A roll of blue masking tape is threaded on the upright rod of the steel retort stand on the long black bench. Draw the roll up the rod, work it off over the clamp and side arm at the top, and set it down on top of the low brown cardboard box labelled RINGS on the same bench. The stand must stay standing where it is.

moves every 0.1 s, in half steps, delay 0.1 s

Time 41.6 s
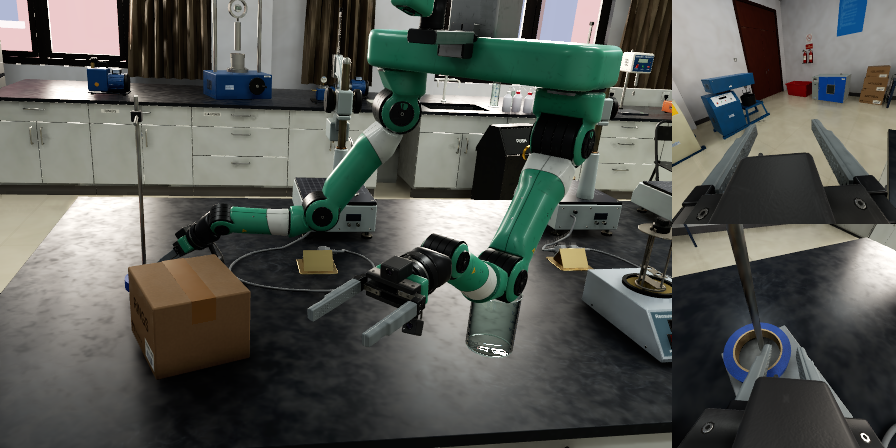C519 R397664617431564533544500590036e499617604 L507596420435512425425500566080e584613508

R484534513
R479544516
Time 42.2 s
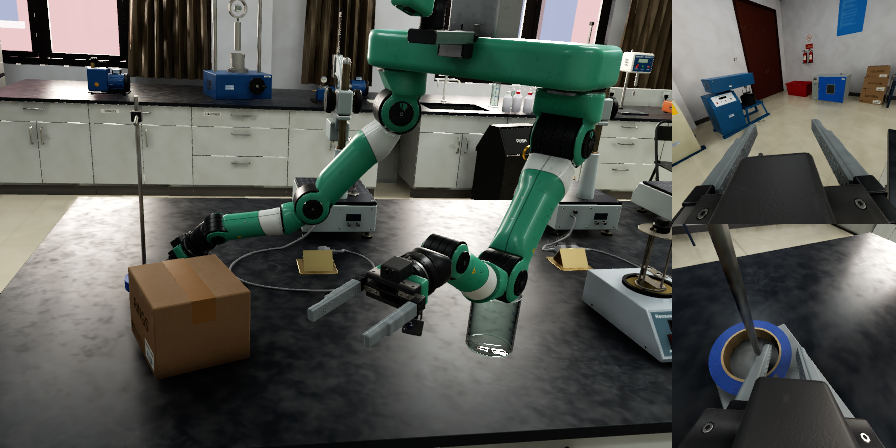C519 R393672620431564534544500590036e493613605 L507596420435512425425500566080e584613508

hold
hold
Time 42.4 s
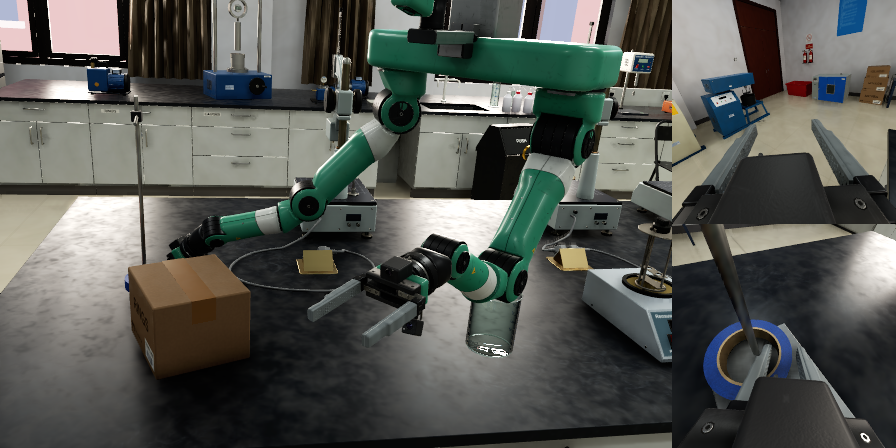C519 R392673620431564534544500590036e491611605 L507596420435512425425500566080e584613508

hold
hold
R500500500499500498464
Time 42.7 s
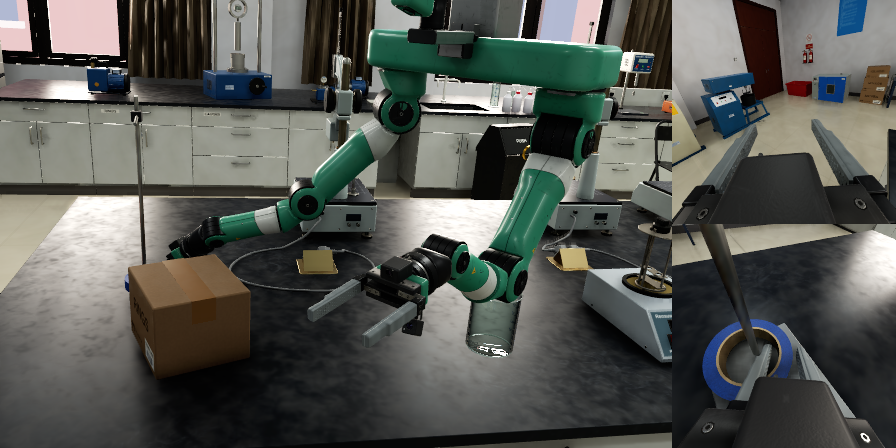C519 R392673620431564534544500590036e490611605 L507596420435512425425500566080e584613508

hold
hold
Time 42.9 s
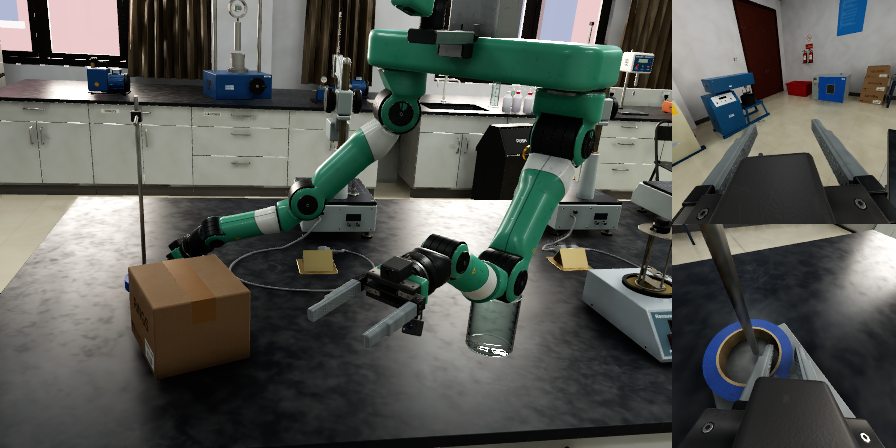C519 R392673620431564533544500590023e490611605 L507596420435512425425500566080e584613508

R501500502500500500500
hold
hold
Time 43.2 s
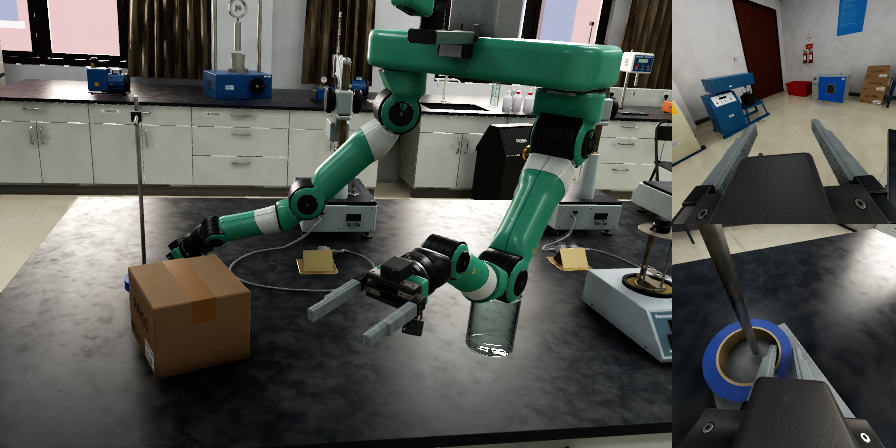C519 R392673620431565533544500590021e490610605 L507596420435512425425500566080e584613508

hold
R501484502501502502500
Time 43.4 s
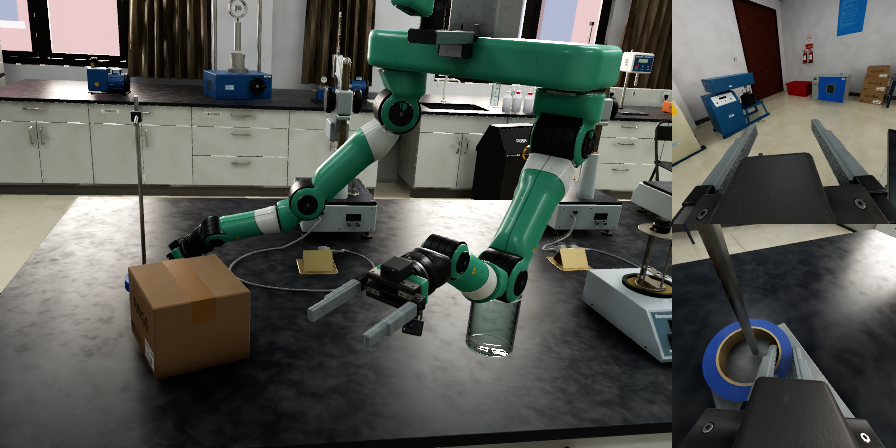C519 R392673621431565533544500590021e490611605 L507596420435512425425500566080e584613508

R502466506503506501500
R501438508503510503500
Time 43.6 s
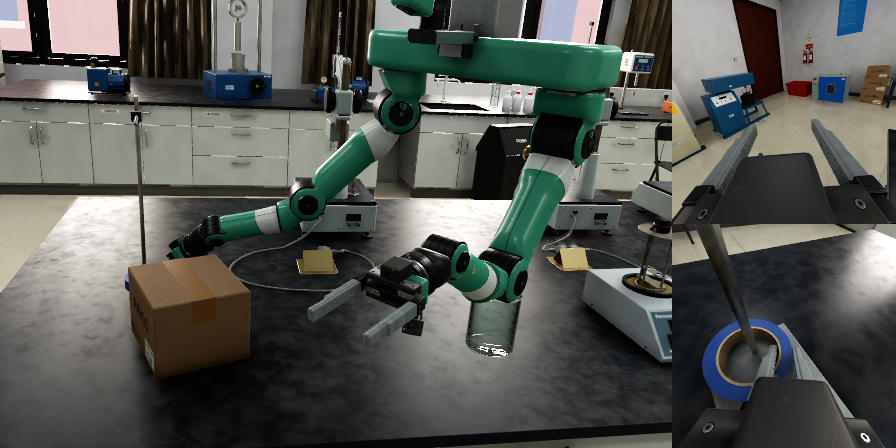C519 R392673621431564534544500590021e491611605 L507596420435512425425500566080e584613508

R503414512505512502500
R503392512505516502500
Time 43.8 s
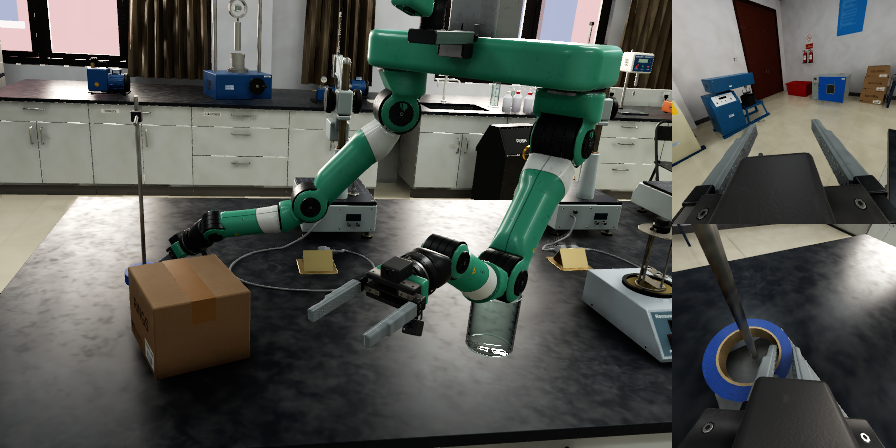C519 R392666622432564537547499588021e493613605 L507596420435512425425500566080e584613508

R503378512505518502500
R502370510506518504500
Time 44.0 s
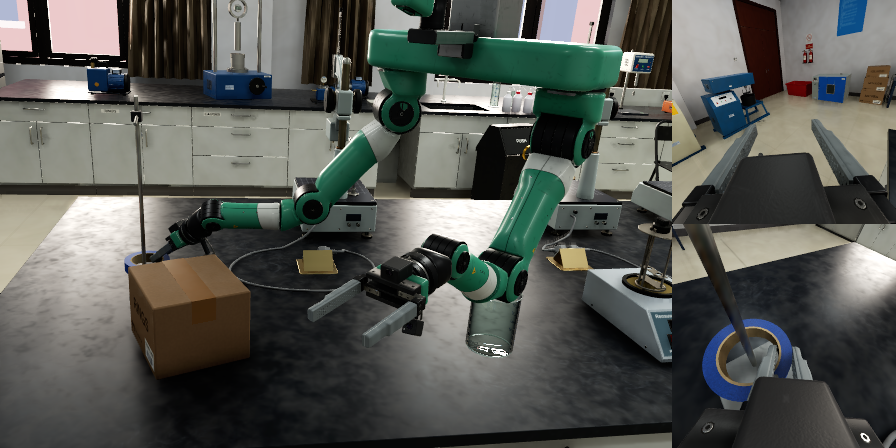C519 R392659623433563540550498587021e493613605 L507596420435512425425500566080e584613508

R502366506506518504500
R503364503508518503500
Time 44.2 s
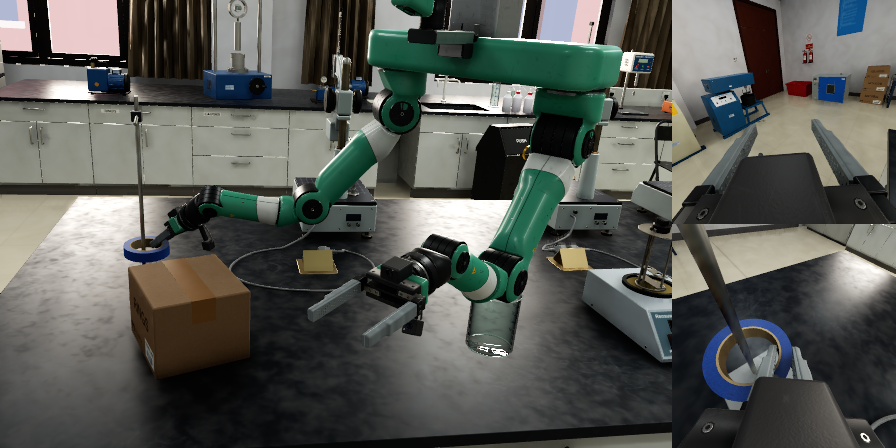C519 R392649623435562544554497584021e493613604 L507596420435512425425500566080e584613508

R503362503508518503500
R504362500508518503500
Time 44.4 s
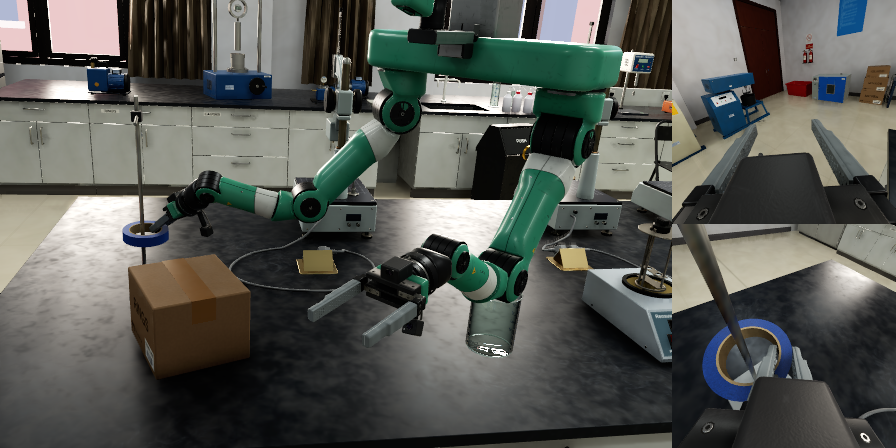C519 R393639623436560548558496581021e492611603 L507596420435512425425500566080e584613508

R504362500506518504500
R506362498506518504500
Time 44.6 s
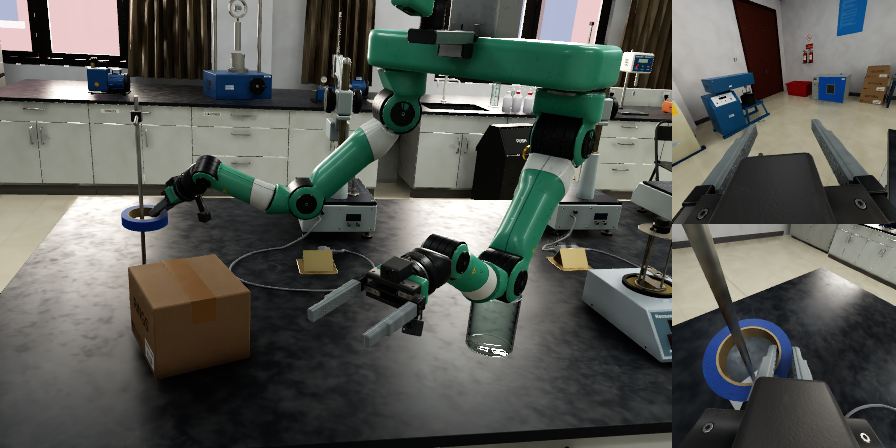C519 R393628623438559552561495579021e489609601 L507596420435512425425500566080e584613508

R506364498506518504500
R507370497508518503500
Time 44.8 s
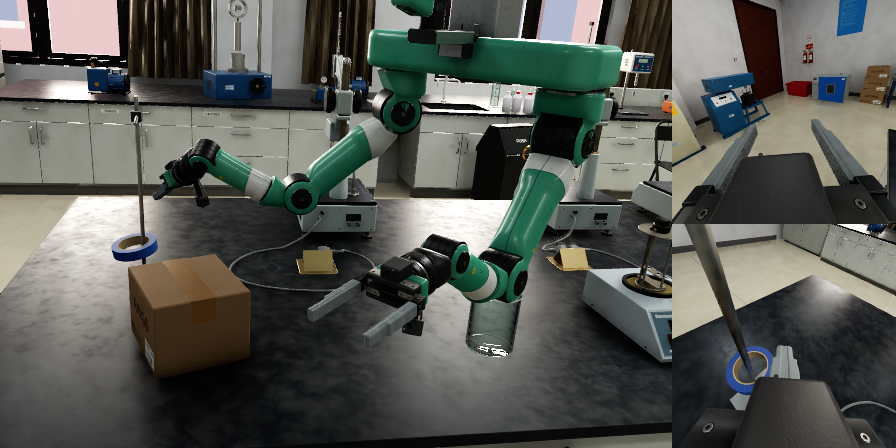C519 R394617623440558555565495576000e486605599 L507596420435512425425500566080e584613508

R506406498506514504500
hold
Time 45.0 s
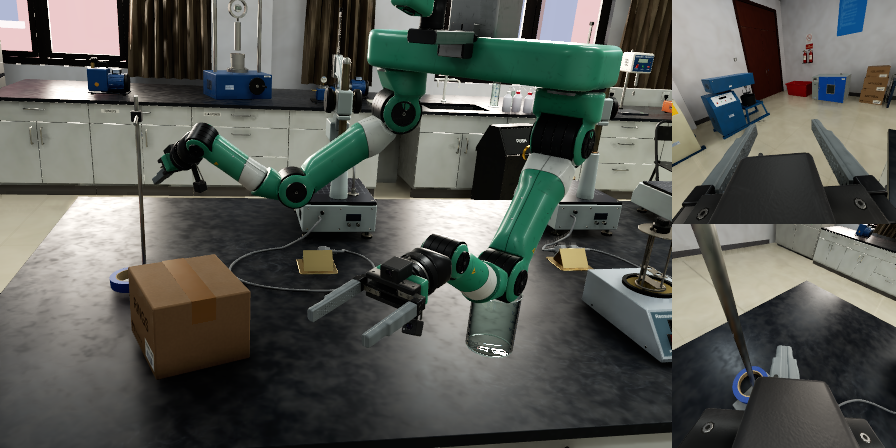C519 R394607623442556559569494573000e483601597 L507596420435512425425500566080e584613508

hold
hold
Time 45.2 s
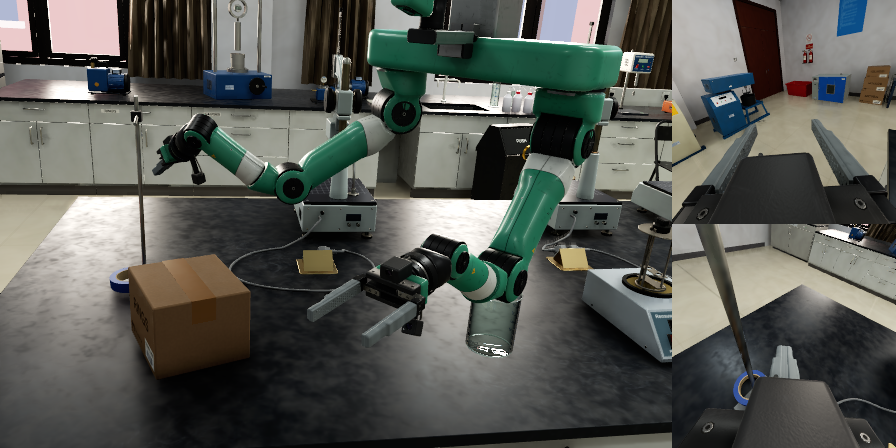C519 R394603623443555561570494571000e481598596 L507596420435512425425500566080e584613508

hold
R496526500499492498528
R489556500497486497500
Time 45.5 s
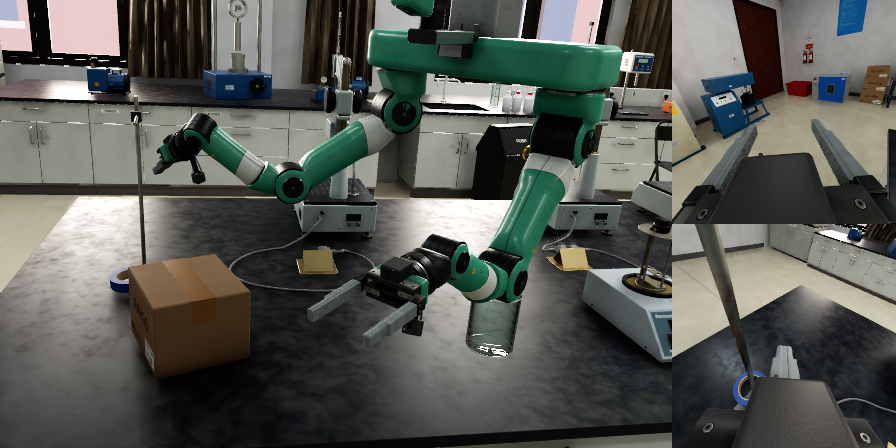C519 R394603623443555561570494571000e481598596 L507596420435512425425500566080e584613508

R484594503496478495500
R480618504496472495500
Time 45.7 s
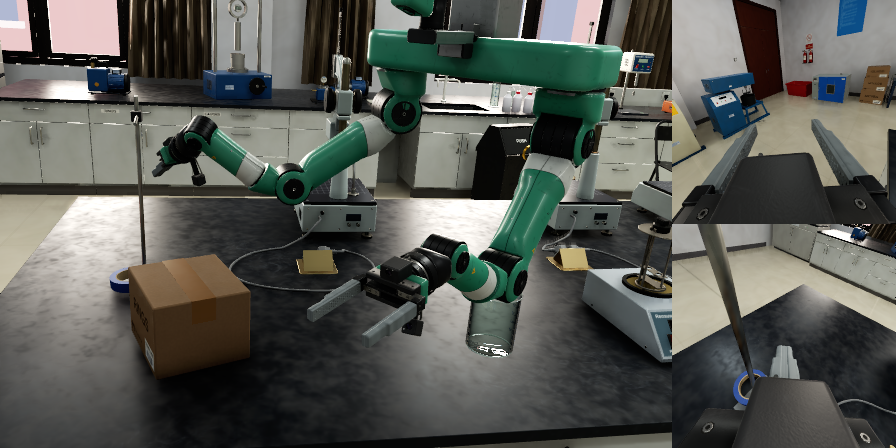C519 R393607623441556559567494574008e482601597 L507596420435512425425500566080e584613508

R477636503496470495500
R476644504496468495500
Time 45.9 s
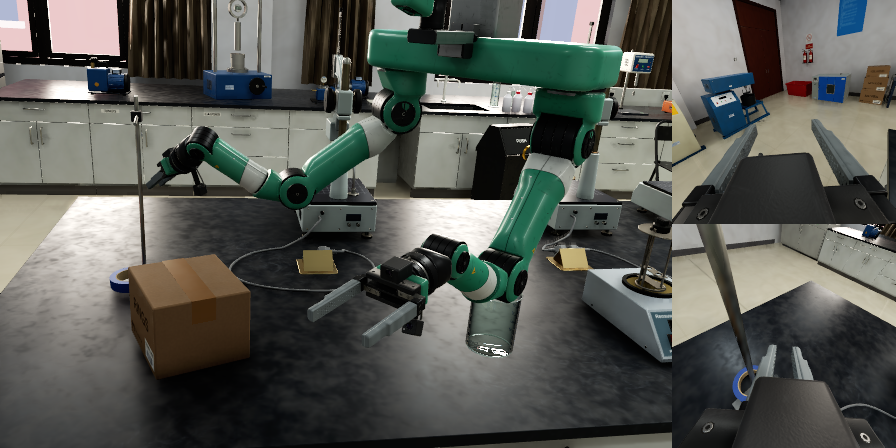C519 R392614623439557555563494577028e484603599 L507596420435512425425500566080e584613508

R477644501494468496500
R480638500494468496500
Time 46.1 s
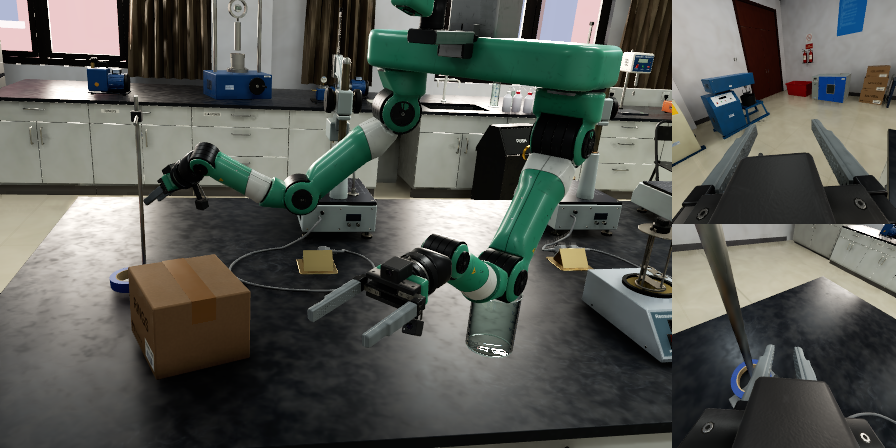C519 R390628624434559548555494583028e488608603 L507596420435512425425500566080e584613508

R487618499494472496500
R492594497496474495500
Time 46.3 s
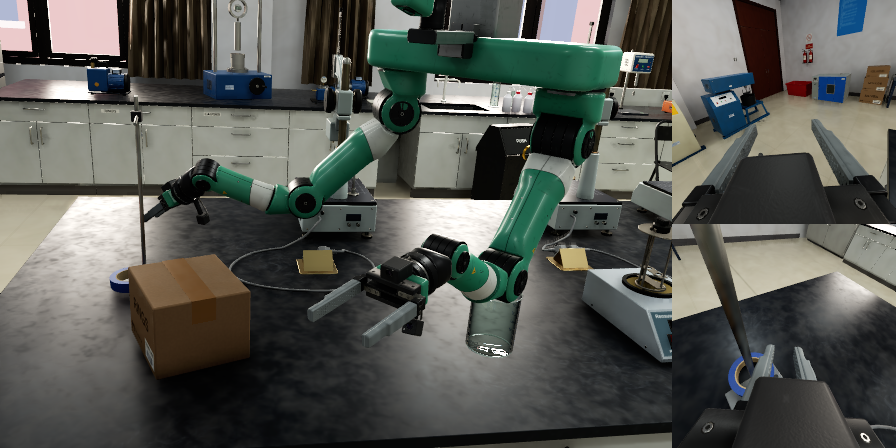C519 R388636624432560543549494587028e489610604 L507596420435512425425500566080e584613508

R495560498
R497532499497490499500
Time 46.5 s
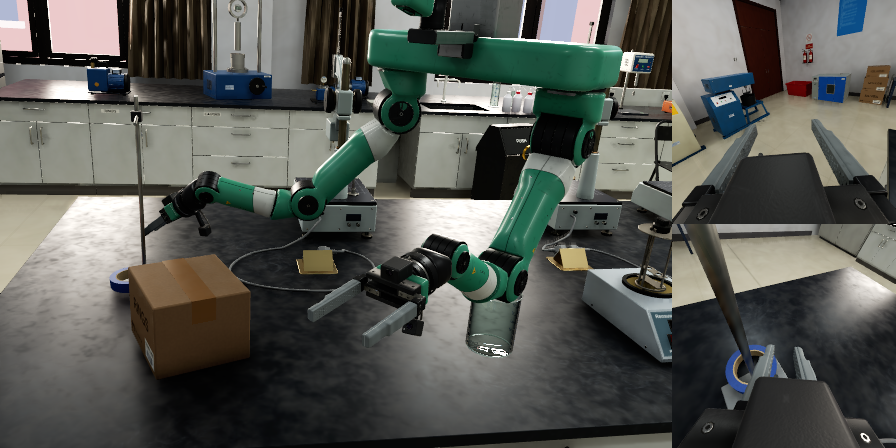C519 R387646623430561536542495591028e491612606 L507596420435512425425500566080e584613508

hold
R500504500
